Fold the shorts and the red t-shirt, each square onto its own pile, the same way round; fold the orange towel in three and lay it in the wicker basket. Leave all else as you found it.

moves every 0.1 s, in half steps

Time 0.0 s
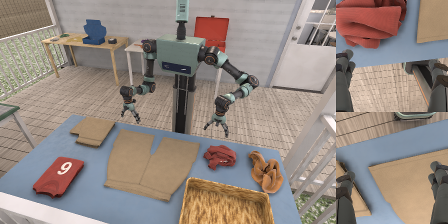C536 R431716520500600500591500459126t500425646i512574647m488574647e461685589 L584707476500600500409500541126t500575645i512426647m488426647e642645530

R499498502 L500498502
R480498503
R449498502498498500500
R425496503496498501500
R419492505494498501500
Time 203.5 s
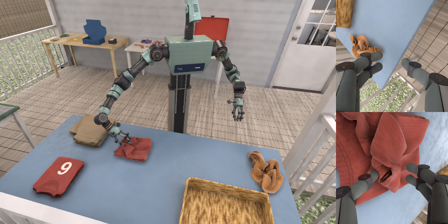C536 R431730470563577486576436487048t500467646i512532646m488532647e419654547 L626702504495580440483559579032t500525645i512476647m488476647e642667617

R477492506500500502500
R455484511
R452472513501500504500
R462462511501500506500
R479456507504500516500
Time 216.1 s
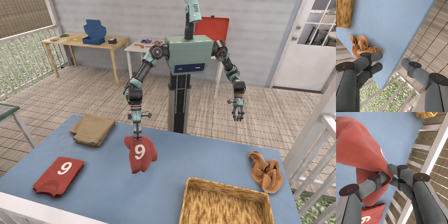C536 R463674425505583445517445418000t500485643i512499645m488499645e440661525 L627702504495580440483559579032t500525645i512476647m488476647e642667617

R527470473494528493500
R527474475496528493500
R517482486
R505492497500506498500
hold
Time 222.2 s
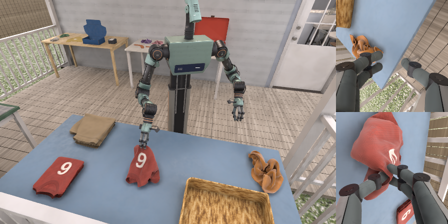C536 R466709442483578439480437425000t500485643i512499645m488499645e453679550 L627702504495580440483559579032t500525645i512476647m488476647e642667617

R510530553496500501500
R510530553496500501500
R510530551496500501500
R510532551496500501500
R510534549496500501500
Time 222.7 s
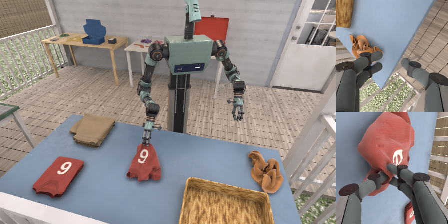C536 R468718455483575436480434427000t500485643i512499645m488499645e454682566 L627702504495580440483559579032t500525645i512476647m488476647e642667617

R510534549
R510536549498500500500
R509534547
R511534547
R509534547
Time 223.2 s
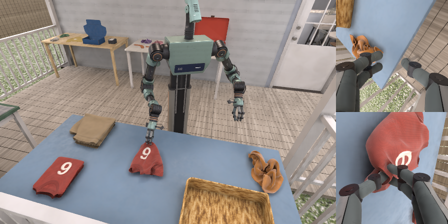C536 R471727467482574435481433428000t500485643i512499645m488499645e458682580 L627702504495580440483559579032t500525645i512476647m488476647e642668617

R509536547
R509536547
R510536549
R509532547
R505518530
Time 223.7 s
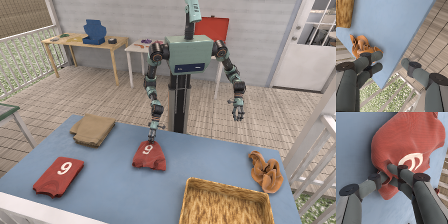C536 R474736479482574435481433428000t500485643i512499645m488499645e464680592 L627702504495580440482559579032t500525645i512476647m488476647e642668617

R501506512
hold
hold
hold
hold
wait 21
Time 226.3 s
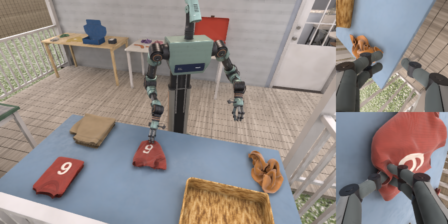C536 R474737479482574435481433428000t500485643i512499645m488499645e464680593 L627702504495580440483559579032t500525645i512476647m488476647e642667617

R503500520508500498500
R503500538515500494500
R503500549519500493500
R503500549519500495500
R503500547521500495500
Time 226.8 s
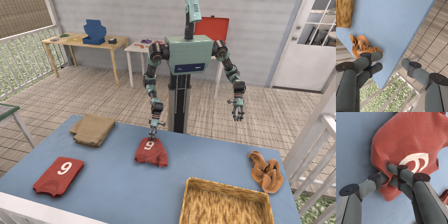C536 R475737488485582445479443421000t500485643i512499645m488499644e462678596 L627702504495580440483559579032t500525645i512476647m488476647e642668617

R503500547521500493500
R503500547519500493500
R502500543518500496500
R502500526512500497500
R501500512
